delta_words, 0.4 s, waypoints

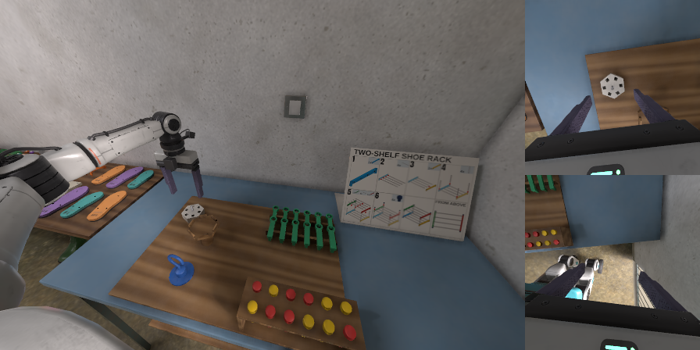R 393 232 -16, 0 100 0, 90 0 -44, 128. L -284 415 515, 0 100 -1, 98 0 -20, 100. Base. Camera 552, 0 55 84, 100 0 0

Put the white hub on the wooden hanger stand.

R right 0 L left 1 down 102 tipaway 0 B500500500
